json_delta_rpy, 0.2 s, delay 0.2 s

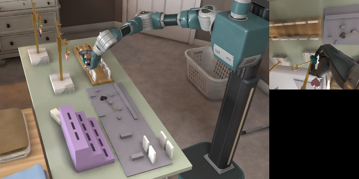R 630 -413 940, 61 -72 -32, -27 19 -94, 15, tips 17 26 106, 18 69 107, 7 45 65, -10 41 58, -22 41 52. Base. Camera 1089 936 1786, -40 -70 -59, -88 47 5

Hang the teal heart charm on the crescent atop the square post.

{"arm": {"position": {"x": 6.7, "y": -18.8, "z": 9.8}, "rotation": {"roll": -8.6, "pitch": 1.7, "yaw": 9.6}, "grip": 0.01}}
